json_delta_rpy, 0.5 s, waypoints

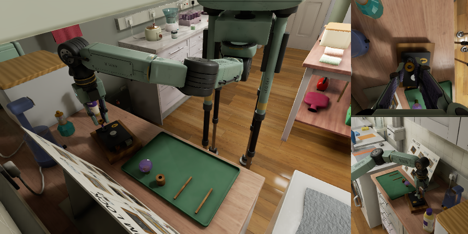R 628 -411 109, 0 0 -100, -87 50 0, 22. Base. Camera 1054 85 549, -72 -33 -61, -38 93 -6

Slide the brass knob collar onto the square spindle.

{"arm": {"position": {"x": 0.8, "y": 0.3, "z": -5.5}, "rotation": {"roll": 0.1, "pitch": 0.0, "yaw": 0.0}, "grip": 0.15}, "base": {"forward": -0.1, "left": 0.3, "turn_left": 0.0}}
